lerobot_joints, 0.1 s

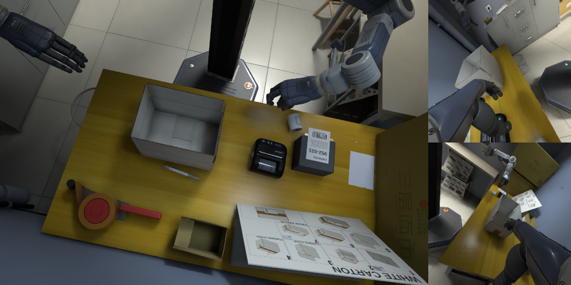R joints 55 79 -62 57 108 -108 -80, 493 -334 1010, -7 7 -100, 0 100 7, 96, tips 15 -31 112, 21 123 112, 4 124 114, -13 125 109, -29 121 89. L joints 94 68 -85 110 102 -82 -59, 344 292 927, 0 0 -100, -30 95 0, 57, tips 15 -11 125, 24 -83 125, 6 -83 125, -10 -40 66, -22 -39 59. Torso joints 563. Base. Camera 772 162 1645, -30 -3 -95, -34 94 7
{"right_j1.pos": 55.0, "right_j2.pos": 78.7, "right_j3.pos": -62.2, "right_j4.pos": 57.4, "right_j5.pos": 107.9, "right_j6.pos": -107.9, "right_j7.pos": -80.0, "right_grip.pos": 100, "right_thumb_x.pos": 15.2, "right_thumb_y.pos": -30.7, "right_thumb_z.pos": 111.8, "right_index_x.pos": 20.9, "right_index_y.pos": 123.4, "right_index_z.pos": 112.1, "right_middle_x.pos": 4.5, "right_middle_y.pos": 123.8, "right_middle_z.pos": 113.9, "right_ring_x.pos": -12.6, "right_ring_y.pos": 125.2, "right_ring_z.pos": 109.4, "right_little_x.pos": -29.3, "right_little_y.pos": 120.6, "right_little_z.pos": 88.8, "left_j1.pos": 94.4, "left_j2.pos": 67.9, "left_j3.pos": -85.4, "left_j4.pos": 109.5, "left_j5.pos": 102.0, "left_j6.pos": -81.9, "left_j7.pos": -59.2, "left_grip.pos": 60, "left_thumb_x.pos": 15.5, "left_thumb_y.pos": -10.7, "left_thumb_z.pos": 124.7, "left_index_x.pos": 23.7, "left_index_y.pos": -83.1, "left_index_z.pos": 125.3, "left_middle_x.pos": 6.3, "left_middle_y.pos": -83.1, "left_middle_z.pos": 125.3, "left_ring_x.pos": -10.0, "left_ring_y.pos": -40.1, "left_ring_z.pos": 66.0, "left_little_x.pos": -21.7, "left_little_y.pos": -39.3, "left_little_z.pos": 59.1, "t1.pos": 563.5, "forward.pos": 0.0, "left.pos": 0.0, "turn_left.pos": 0.0}

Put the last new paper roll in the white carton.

{"right_j1.pos": 54.8, "right_j2.pos": 78.8, "right_j3.pos": -62.2, "right_j4.pos": 57.4, "right_j5.pos": 107.9, "right_j6.pos": -107.8, "right_j7.pos": -79.5, "right_grip.pos": 100, "right_thumb_x.pos": 15.2, "right_thumb_y.pos": -30.8, "right_thumb_z.pos": 112.0, "right_index_x.pos": 20.8, "right_index_y.pos": 123.4, "right_index_z.pos": 112.1, "right_middle_x.pos": 4.5, "right_middle_y.pos": 124.0, "right_middle_z.pos": 113.8, "right_ring_x.pos": -12.7, "right_ring_y.pos": 125.1, "right_ring_z.pos": 109.5, "right_little_x.pos": -29.0, "right_little_y.pos": 120.9, "right_little_z.pos": 88.2, "left_j1.pos": 94.4, "left_j2.pos": 67.9, "left_j3.pos": -85.4, "left_j4.pos": 109.0, "left_j5.pos": 102.2, "left_j6.pos": -82.0, "left_j7.pos": -59.5, "left_grip.pos": 60, "left_thumb_x.pos": 15.5, "left_thumb_y.pos": -10.8, "left_thumb_z.pos": 124.7, "left_index_x.pos": 23.6, "left_index_y.pos": -83.3, "left_index_z.pos": 125.3, "left_middle_x.pos": 6.3, "left_middle_y.pos": -83.2, "left_middle_z.pos": 125.3, "left_ring_x.pos": -10.0, "left_ring_y.pos": -40.2, "left_ring_z.pos": 66.4, "left_little_x.pos": -20.9, "left_little_y.pos": -39.4, "left_little_z.pos": 59.1, "t1.pos": 563.5, "forward.pos": 2.4, "left.pos": 5.0, "turn_left.pos": 0.9}
